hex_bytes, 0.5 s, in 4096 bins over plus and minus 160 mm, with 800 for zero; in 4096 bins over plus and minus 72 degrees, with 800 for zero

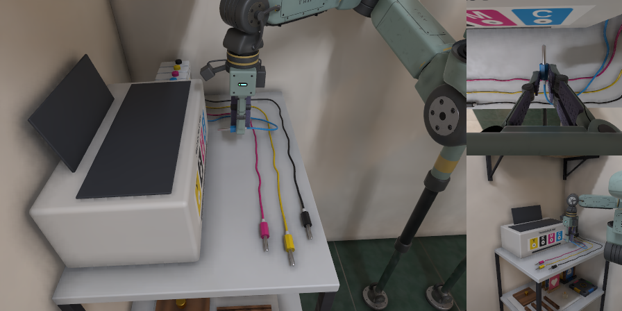R -4 405 604, -6 100 0, 0 0 100, 14. Camera 479, -3 63 77, 100 5 0

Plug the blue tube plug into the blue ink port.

95A7FA817800800800FFF
